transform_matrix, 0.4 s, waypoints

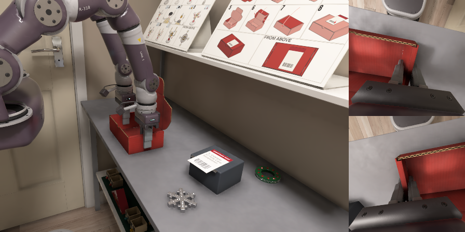R 455 -96 31, 1 -2 -100, -2 100 -2, 13. L 446 110 38, 0 -2 -100, -2 100 -2, 21. Base. Camera 138 -811 454, 48 80 -37, 87 -49 7
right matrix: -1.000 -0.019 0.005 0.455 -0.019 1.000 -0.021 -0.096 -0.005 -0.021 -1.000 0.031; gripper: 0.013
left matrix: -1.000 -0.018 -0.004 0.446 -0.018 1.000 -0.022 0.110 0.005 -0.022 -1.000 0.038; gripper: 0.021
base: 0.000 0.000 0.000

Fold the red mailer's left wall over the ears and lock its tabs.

right matrix: -1.000 -0.019 0.003 0.455 -0.019 0.999 -0.029 -0.096 -0.002 -0.029 -1.000 0.028; gripper: 0.000
left matrix: -1.000 -0.016 -0.013 0.446 -0.017 1.000 0.022 0.117 0.013 0.022 -1.000 0.030; gripper: 0.010
